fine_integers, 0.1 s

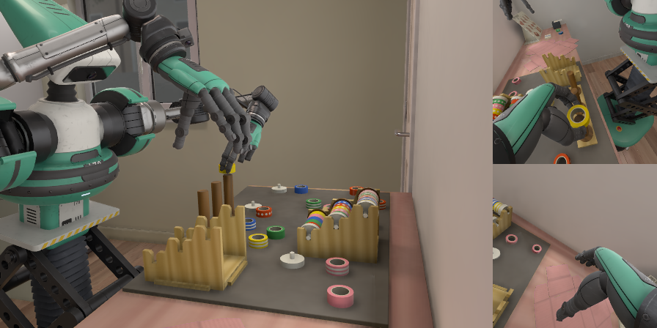R 553 -183 1159, 0 0 -100, 100 0 0, 96, tips 15 -12 123, 21 106 124, 4 106 125, -13 107 122, -28 104 102. L 348 273 1019, -40 -9 -91, -24 97 1, 39, tips 15 -20 124, 24 -74 125, 6 -73 125, -10 -43 56, -22 -42 51. Base. Camera 878 -764 1260, -41 89 -20, 91 41 -4
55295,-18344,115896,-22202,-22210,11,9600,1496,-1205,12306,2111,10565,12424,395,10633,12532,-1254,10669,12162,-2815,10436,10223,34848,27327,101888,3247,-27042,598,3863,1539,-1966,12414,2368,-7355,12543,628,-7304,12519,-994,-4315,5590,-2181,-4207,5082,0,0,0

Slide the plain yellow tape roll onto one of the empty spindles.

55326,-18361,115872,-22201,-22209,10,9600,1492,-1200,12307,2112,10562,12425,393,10631,12533,-1256,10666,12164,-2816,10434,10224,34994,27230,100285,3244,-27036,594,3972,1543,-1882,12413,2368,-7444,12557,628,-7400,12520,-1023,-4267,5619,-2141,-4198,5100,-3,6,-2
